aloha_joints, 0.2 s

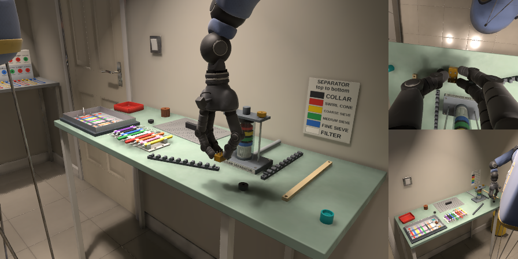R joints 81 104 -118 130 -65 -24 55, 256 -626 961, -7 -8 -99, 55 83 -10, 17, tips 0 -21 176, 15 19 178, -15 18 178. Torso joints 930. Base. Camera -481 -652 1267, 94 12 -32, 13 -99 0
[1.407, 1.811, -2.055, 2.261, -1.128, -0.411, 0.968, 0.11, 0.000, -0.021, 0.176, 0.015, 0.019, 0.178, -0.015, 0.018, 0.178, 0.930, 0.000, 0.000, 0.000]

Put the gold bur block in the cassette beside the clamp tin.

[1.357, 1.675, -1.996, 2.290, -1.178, -0.409, 1.156, 0.01, 0.000, -0.010, 0.172, 0.015, 0.012, 0.175, -0.015, 0.009, 0.174, 0.927, 0.000, 0.000, 0.000]
